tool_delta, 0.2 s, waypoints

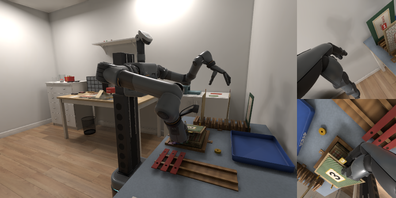R 157 272 639, 44 22 87, -3 97 -23, 0, tips 17 39 123, 24 55 124, 6 54 125, -13 42 57. L 503 116 1097, 0 100 0, -89 0 46, 96, tips 17 13 122, 29 -106 123, 6 -107 125, -18 -107 121. Base. Camera 348, -1 19 98, 100 3 0

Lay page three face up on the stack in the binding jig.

R500499501493500500500t501506498i500497499m500496498r500499500 L500500500 B500500500
